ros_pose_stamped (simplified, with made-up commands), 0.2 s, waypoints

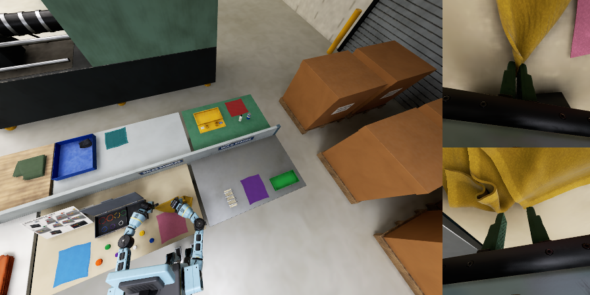R 612 -119 101, 26 2 -96, -5 100 1, 33. L 600 168 31, -1 -1 -100, -99 17 0, 5. Base. Camera 343 -441 1829, 42 -14 -90, -21 -98 6
right_pose: {position: {x: 0.6125, y: -0.1189, z: 0.1007}, orientation: {x: -0.023, y: 0.991, z: 0.008, w: 0.132}}
right_gripper: {position: 0.0332}
left_pose: {position: {x: 0.6005, y: 0.1677, z: 0.0314}, orientation: {x: 0.644, y: -0.765, z: 0.002, w: 0.006}}
left_gripper: {position: 0.0048}
base: {forward: 0.0000, left: 0.0000, turn_left: 0.000}

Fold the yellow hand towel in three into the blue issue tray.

right_pose: {position: {x: 0.6260, y: -0.1125, z: 0.0793}, orientation: {x: -0.061, y: 0.987, z: 0.015, w: 0.150}}
left_pose: {position: {x: 0.6005, y: 0.1678, z: 0.0312}, orientation: {x: 0.644, y: -0.765, z: 0.002, w: 0.006}}
left_gripper: {position: 0.0062}
